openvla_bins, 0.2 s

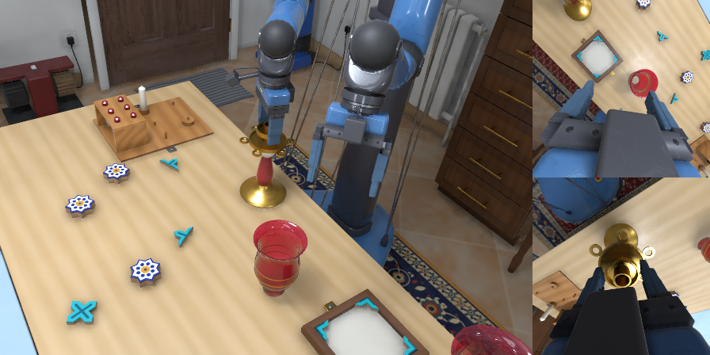R 6 -109 1140, -8 76 64, 29 64 -72, 64. L 128 5 829, -17 92 35, -96 -24 17, 94. Base. Camera 843, 7 -76 -64

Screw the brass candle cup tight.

128 128 128 134 63 73 175 128 128 128 128 128 128 255 128 128 128
